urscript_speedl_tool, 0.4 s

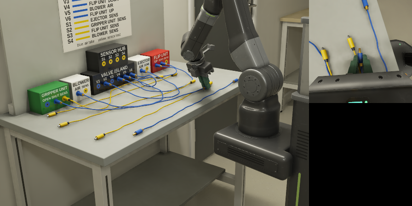R 204 571 1755, 31 91 27, 64 1 -77, 13. Base. Camera 589, -1 35 94, 100 4 0

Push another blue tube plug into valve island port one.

speedl(in_tool([0.013, -0.004, -0.036, 0.00, 0.00, -0.01]), a=5)
rq_move(255)
set_base([0.000, 0.000, 0.000])
